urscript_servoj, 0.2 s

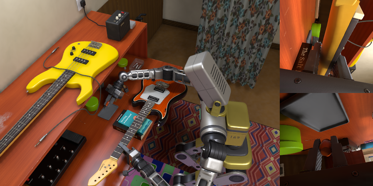R joints 72 32 -63 57 -80 57 -44, 667 -158 66, 43 62 -66, -82 57 1, 18. L joints 17 51 -34 114 -136 6 94, 518 145 85, 78 -63 -1, -3 -5 100, 22. Torso joints 220. Base. Camera 263 916 1368, 12 -67 -73, -99 -15 -3
servoj([1.2616, 0.5652, -1.1044, 0.9879, -1.3961, 0.9938, -0.7633]) # right
rq_move(213) # right
servoj([0.3050, 0.8912, -0.5868, 1.9912, -2.3702, 0.1113, 1.6479]) # left
rq_move(204) # left
set_torso([0.220])
set_base([0.000, 0.000, 0.0000])

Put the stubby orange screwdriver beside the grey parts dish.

servoj([1.2359, 0.5502, -1.1000, 0.9499, -1.3900, 0.9778, -0.8066]) # right
rq_move(232) # right
servoj([0.3030, 0.8910, -0.5942, 1.9833, -2.3685, 0.1004, 1.6472]) # left
rq_move(255) # left
set_base([0.000, 0.000, 0.0003])
